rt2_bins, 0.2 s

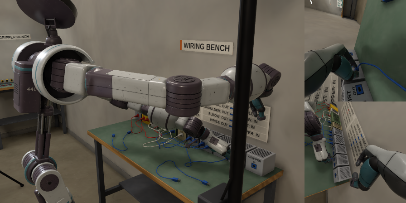R 762 -584 305, 15 -13 -98, 63 77 0, 14, tips 24 34 133, 26 83 136, 9 55 93. L 752 -431 55, 71 -2 -70, -1 100 -3, 2, tips 20 -43 153, 24 -74 155, 9 -56 80. Base. Camera -370 -1276 739, 58 77 -27, 80 -60 -2

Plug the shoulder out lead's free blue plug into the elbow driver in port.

0 128 128 128 128 128 128 225 128 128 128 128 128 128 128 128 128 130 128 128 128 128 128 254 128 128 128 128 128 128 128 128 128 128 128 128
